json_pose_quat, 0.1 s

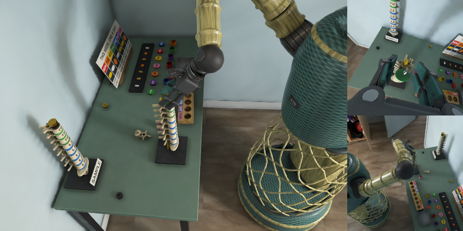R 679 -104 362, 59 -23 -77, -37 -93 -1, 50. Base. Camera 800 554 1063, -13 -63 -77, -96 28 -7
{"arm": {"position": [0.679, -0.104, 0.362], "rotation": [0.061, 0.924, -0.178, 0.332], "gripper": 0.050}, "base": [0.000, 0.000, 0.000]}

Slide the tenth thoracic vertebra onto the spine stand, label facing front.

{"arm": {"position": [0.662, -0.097, 0.367]}}
